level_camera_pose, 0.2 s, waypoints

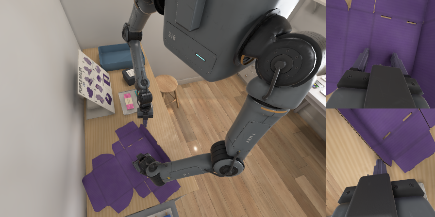R -67 881 493, -2 95 -31, -99 -6 -12, 0. L -85 910 272, -29 88 38, 80 0 60, 66. Base. Camera 930, 5 81 58, 100 -6 0
R483720373498595469401494488000 L479728318471588538580500560066 B500500500

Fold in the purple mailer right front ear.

R476718368504595468400505501000 L480730319471588537580500561066 B501501500
